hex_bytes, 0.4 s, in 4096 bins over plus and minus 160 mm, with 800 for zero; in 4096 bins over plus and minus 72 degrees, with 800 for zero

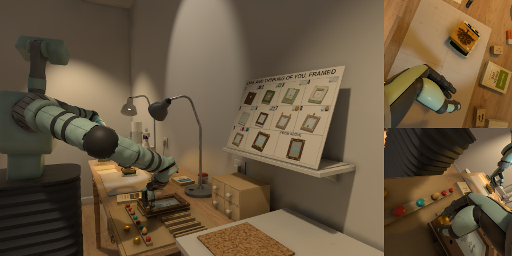R -174 397 922, 0 100 -1, -72 1 70, 14, tips 12 25 105, 19 52 106, 3 51 105. L -357 332 1386, 88 41 23, 47 -85 -24, 13, tips 10 -16 105, 17 -43 105, 3 -42 105. Base. Camera 445, 0 9 100, 100 1 0

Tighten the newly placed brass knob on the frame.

7F57FB80380D802CAFFE1800800800800800800800800800800800800800800800D63800800800800800800800800800800800800
